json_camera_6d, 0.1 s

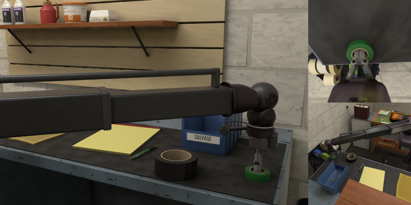R 267 177 808, 0 98 21, 45 -19 88, 0. Camera 359, 0 -98 -21
{"arm": {"position": [0.267, 0.177, 0.808], "rotation": [-0.895, -0.089, 0.436, 0.445, -0.187, 0.876], "gripper": 0.000}}

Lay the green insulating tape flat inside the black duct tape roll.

{"arm": {"position": [0.267, 0.180, 0.808], "rotation": [-0.895, -0.088, 0.436, 0.445, -0.187, 0.876], "gripper": 0.000}}
